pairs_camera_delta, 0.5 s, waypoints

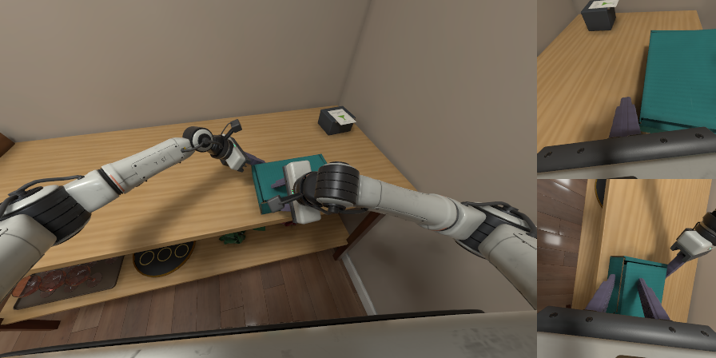R 28 50 526, -31 15 94, -18 -98 10, 50. L -26 -57 666, 61 18 77, 51 66 -55, 0. Base. Head -4 50. Camera 508, 0 -64 -77

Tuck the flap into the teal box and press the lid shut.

R: position x=+0 y=+6 z=+8 rotation rx=-0.2 ry=+0.1 rz=+0.0 grip=-1 | L: position x=+0 y=+0 z=+0 | base forward=+0 left=+0 turn_left=+0.0
